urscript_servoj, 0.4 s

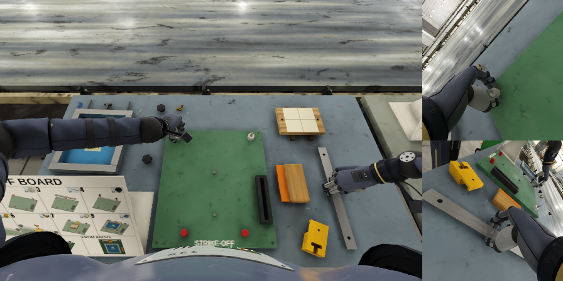R joints 24 75 -66 85 124 -53 -111, 329 -407 14, -1 0 -100, -3 100 0, 24, tips 15 28 124, 23 67 125, 5 67 125, -9 41 62, -20 39 56. L joints 58 41 -100 99 18 -48 77, 519 142 37, 1 -1 -100, -97 22 -2, 25, tips 15 -27 124, 24 -66 125, 5 -68 125, -10 -43 55, -22 -42 51. Torso joints 859. Base. Head 2 60. Camera 117 2 703, 50 2 -87, 3 -100 0
servoj([0.4190, 1.3049, -1.1518, 1.4821, 2.1587, -0.9275, -1.9394]) # right
rq_move(191) # right
set_thumb([0.015, 0.028, 0.124]) # right
set_index([0.023, 0.067, 0.125]) # right
set_middle([0.005, 0.067, 0.125]) # right
set_ring([-0.009, 0.041, 0.062]) # right
set_little([-0.020, 0.039, 0.056]) # right
servoj([1.0199, 0.7219, -1.7396, 1.7204, 0.3203, -0.8403, 1.3408]) # left
rq_move(190) # left
set_thumb([0.015, -0.027, 0.124]) # left
set_index([0.024, -0.066, 0.125]) # left
set_middle([0.005, -0.068, 0.125]) # left
set_ring([-0.010, -0.043, 0.055]) # left
set_little([-0.022, -0.042, 0.051]) # left
set_torso([0.859])
set_base([0.000, 0.000, 0.0000])
set_head([0.0331, 1.0458])

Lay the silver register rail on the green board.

servoj([0.4193, 1.3059, -1.1514, 1.4840, 2.1591, -0.9261, -1.9382]) # right
rq_move(230) # right
set_thumb([0.018, 0.058, 0.112]) # right
set_index([0.021, 0.051, 0.120]) # right
set_middle([0.005, 0.051, 0.118]) # right
set_ring([-0.010, 0.041, 0.058]) # right
set_little([-0.021, 0.040, 0.053]) # right
servoj([1.0812, 0.7806, -1.7101, 1.8297, 0.4026, -0.9394, 1.3373]) # left
rq_move(181) # left
set_thumb([0.015, -0.025, 0.124]) # left
set_index([0.024, -0.068, 0.125]) # left
set_middle([0.007, -0.069, 0.125]) # left
set_ring([-0.010, -0.040, 0.063]) # left
set_little([-0.021, -0.039, 0.056]) # left
set_base([0.000, 0.000, 0.0001])
set_head([0.0302, 1.0437])
